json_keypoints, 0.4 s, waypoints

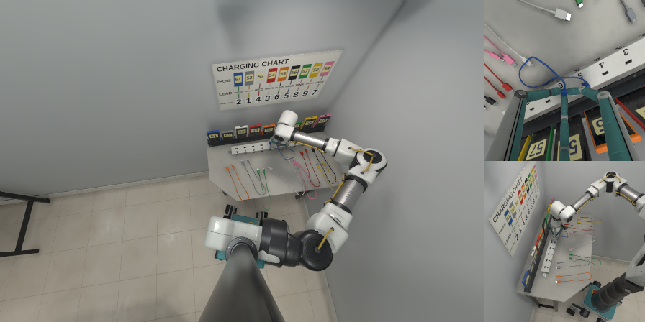R 586 -115 69, 11 -2 -99, 63 78 6, 10, tips 0 -12 199, 9 6 199, -10 6 199. Base. Camera 38 4 1083, 35 7 -93, 20 -98 0
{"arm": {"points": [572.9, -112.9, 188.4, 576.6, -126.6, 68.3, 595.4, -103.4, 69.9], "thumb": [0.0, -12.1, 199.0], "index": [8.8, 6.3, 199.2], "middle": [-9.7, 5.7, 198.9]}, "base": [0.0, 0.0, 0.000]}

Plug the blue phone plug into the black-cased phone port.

{"arm": {"points": [574.0, -114.3, 196.6, 580.9, -123.9, 76.7, 592.9, -107.9, 77.8], "thumb": [0.0, -5.8, 196.8], "index": [0.8, 0.3, 196.2], "middle": [-2.7, 1.6, 195.9]}, "base": [0.0, 0.1, 0.000]}
